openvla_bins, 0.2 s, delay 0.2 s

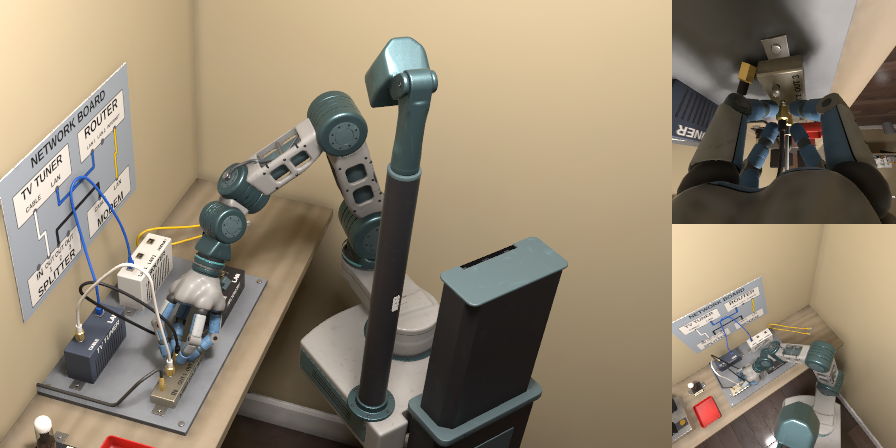R -299 242 1702, -33 94 7, 40 21 -89, 29, tips 0 -23 157, 23 0 157, 0 25 158, -23 0 158. Base. Camera 1312, 7 -79 -61

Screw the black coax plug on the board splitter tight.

128 128 127 128 128 129 43 128 128 128 128 128 128 128 127 128 128 128 128 128 128 128
